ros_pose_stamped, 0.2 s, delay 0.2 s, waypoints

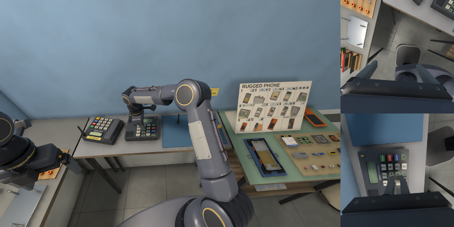R 562 -54 86, -2 -7 -100, -96 27 0, 14. L 300 233 289, 0 0 -100, 0 -100 0, 110. Base. Camera 48 -27 702, 65 -25 -72, -35 -94 0
right_pose: {position: {x: 0.5621, y: -0.0543, z: 0.0864}, orientation: {x: 0.603, y: -0.797, z: 0.021, w: 0.029}}
right_gripper: {position: 0.0138}
left_pose: {position: {x: 0.2996, y: 0.2326, z: 0.2892}, orientation: {x: -1.000, y: 0.000, z: 0.001, w: 0.000}}
left_gripper: {position: 0.1100}
base: {forward: 0.0000, left: 0.0000, turn_left: 0.000}

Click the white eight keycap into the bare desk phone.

right_pose: {position: {x: 0.5615, y: -0.0519, z: 0.0784}, orientation: {x: 0.587, y: -0.809, z: 0.018, w: 0.028}}
right_gripper: {position: 0.0001}
left_pose: {position: {x: 0.2996, y: 0.2321, z: 0.2893}, orientation: {x: -1.000, y: 0.000, z: 0.001, w: 0.000}}
base: {forward: 0.0001, left: -0.0001, turn_left: 0.000}
